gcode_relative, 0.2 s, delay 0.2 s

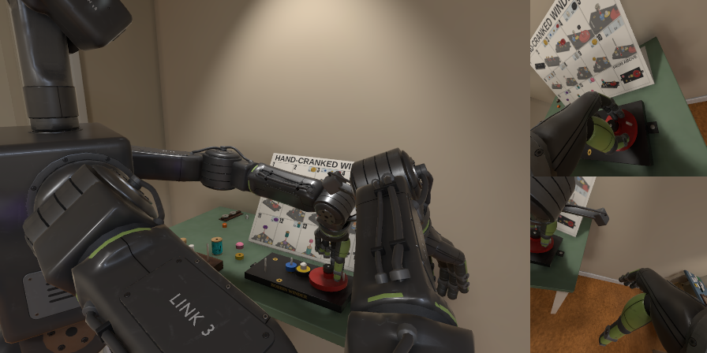R 434 -332 967, -1 0 -100, 100 1 -1, 96, tips 15 -12 123, 21 106 124, 4 106 125, -13 107 122, -28 104 102. L 530 -84 862, -1 0 -100, -69 -73 1, 31, tips 14 -25 124, 24 -69 125, 6 -74 126, -10 -41 66, -22 -39 59. Base. Camera 17 -590 1264, 52 82 -24, 85 -53 -1

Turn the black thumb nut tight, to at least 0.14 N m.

T1 G91 G1 X0.2 Y1.2 Z0.3
T2 G91 G1 X-14.1 Y14.9 Z0.6 A0.0 B0.0 C0.0 S28.8
